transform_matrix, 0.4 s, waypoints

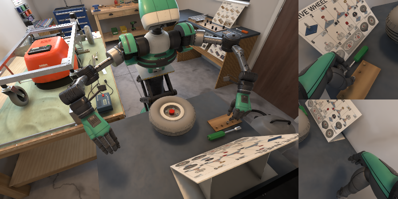R 584 -436 194, 0 0 -100, 89 46 0, 95, tips 15 -8 124, 21 102 126, 4 102 125, -12 103 122, -27 100 104. L 616 188 73, -6 -20 -98, -87 48 -5, 10, tips 15 -29 124, 16 -64 126, 6 -44 74, -10 -40 66, -22 -39 60. Base. Camera 939 -349 690, -70 20 -69, 34 94 -7
right matrix: -0.462 0.887 0.003 0.584 0.887 0.462 0.001 -0.436 -0.001 0.003 -1.000 0.194; gripper: 0.095; thumb: 0.015 -0.008 0.124; index: 0.021 0.102 0.126; middle: 0.004 0.102 0.125; ring: -0.012 0.103 0.122; little: -0.027 0.100 0.104
left matrix: -0.481 -0.875 -0.061 0.616 -0.852 0.482 -0.202 0.188 0.206 -0.045 -0.978 0.073; gripper: 0.010; thumb: 0.015 -0.029 0.124; index: 0.016 -0.064 0.126; middle: 0.006 -0.044 0.074; ring: -0.010 -0.040 0.066; little: -0.022 -0.039 0.060
base: 0.000 0.000 0.000

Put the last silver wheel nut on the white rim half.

right matrix: -0.462 0.887 0.002 0.583 0.887 0.462 0.001 -0.436 0.000 0.002 -1.000 0.194; thumb: 0.015 -0.009 0.124; index: 0.021 0.102 0.125; little: -0.028 0.102 0.104
left matrix: -0.614 -0.784 -0.094 0.620 -0.760 0.619 -0.196 0.192 0.212 -0.049 -0.976 0.028; index: 0.015 -0.064 0.126; middle: 0.006 -0.043 0.074
